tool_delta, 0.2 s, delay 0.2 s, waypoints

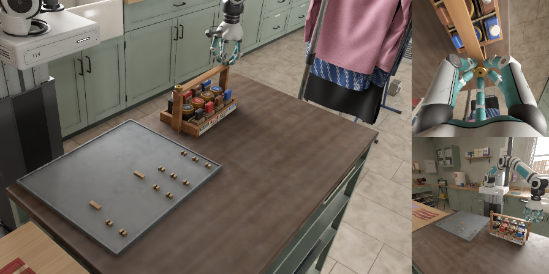R 134 623 1433, 0 100 0, 29 0 96, 32, tips 0 -24 146, 23 -7 146, 14 20 147, -14 20 147, -23 -7 147. Base. Camera 1683, 5 57 82, 100 -9 0

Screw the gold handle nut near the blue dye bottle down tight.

R500500500500499404495t500504500i496501500m498497500r503497500l504501500 B500500500
